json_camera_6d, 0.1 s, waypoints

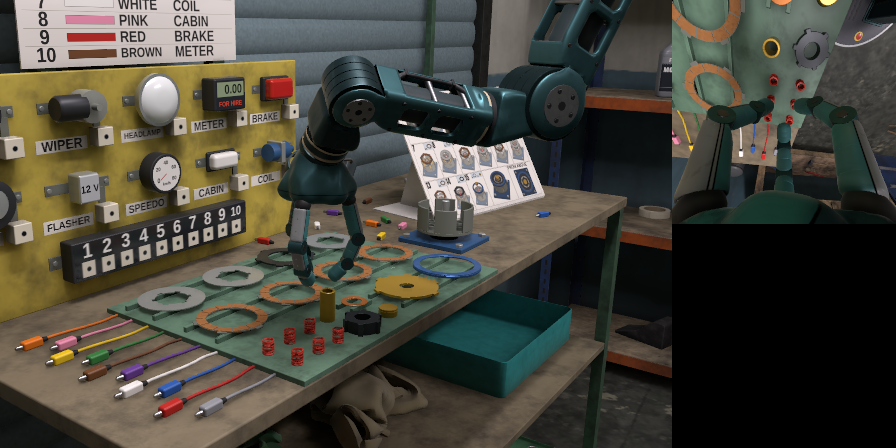R -26 59 961, -2 98 22, 57 19 -80, 29, tips 0 -23 153, 20 11 153, -20 11 153. Base. Camera 414, 1 -97 -26
{"arm": {"position": [-0.026, 0.059, 0.961], "rotation": [0.820, -0.110, 0.561, 0.571, 0.191, -0.798], "gripper": 0.029, "thumb": [0.000, -0.023, 0.153], "index": [0.020, 0.011, 0.153], "middle": [-0.020, 0.011, 0.153]}, "base": [0.000, 0.000, 0.000]}

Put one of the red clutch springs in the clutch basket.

{"arm": {"position": [-0.030, 0.074, 0.970], "rotation": [0.714, -0.115, 0.691, 0.700, 0.156, -0.697], "gripper": 0.030, "thumb": [0.000, -0.023, 0.153], "index": [0.020, 0.012, 0.153], "middle": [-0.020, 0.012, 0.153]}, "base": [0.000, 0.000, 0.000]}
